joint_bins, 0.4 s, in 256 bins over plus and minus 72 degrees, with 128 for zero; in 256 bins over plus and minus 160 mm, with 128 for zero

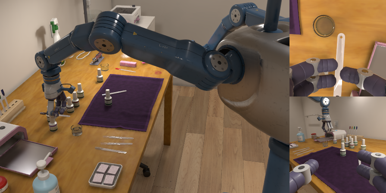R joints 100 5 64 85 -92 -55, 619 -37 140, 0 100 0, 100 0 0, 55, tips 0 -37 145, 12 36 146, -12 35 146. L joints 133 50 67 -36 -59 -65, 526 584 101, 0 -1 -100, -71 70 -1, 3, tips 0 12 130, 12 -8 132, -12 -9 131. Torso joints 651. Camera -604 894 801, 74 -46 -49, -54 -84 -1

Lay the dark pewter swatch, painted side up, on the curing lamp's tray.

128 128 128 128 128 128 112 128 128 128 128 128 128 128 128 128 111 137 105 140 126 93 0 128 128 128 128 128 128 128 128 128 128
